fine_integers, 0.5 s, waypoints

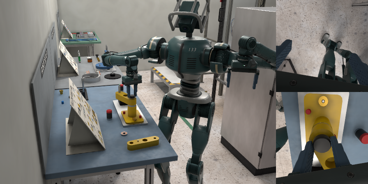R 358 -211 1012, 0 0 -100, 87 -49 0, 33. L 311 390 1168, 0 0 -100, 34 -94 0, 110. Base. Camera 1654 613 1608, -80 -48 -35, -52 86 0
35783,-21054,101230,-27108,-15808,21,3265,31081,39028,116844,30908,5388,-13,11000,0,0,0

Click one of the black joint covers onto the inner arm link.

35766,-21069,99915,-27114,-15811,-8,9,31104,39021,116851,30909,5387,-13,11000,1,2,0
